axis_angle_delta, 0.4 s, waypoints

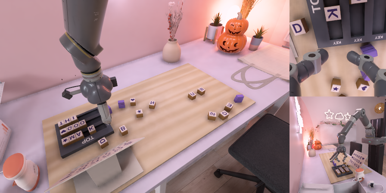R 656 106 84, 4 -1 -100, 96 -29 4, 32, tips 0 -29 176, 30 122 160, 0 26 178, -30 124 157. Base. Camera 244 214 510, 61 -44 -66, -62 -78 -5

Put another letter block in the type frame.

position: -2.1 -12.8 0.1; rotation: 0.01 -0.01 -1.00 25.9; gripper: 3.3; thumb: 0.0 0.0 0.0; index: 0.0 0.4 -0.4; middle: 0.0 0.1 0.0; ring: 0.0 0.1 0.0
base: 0.0 0.0 0.0
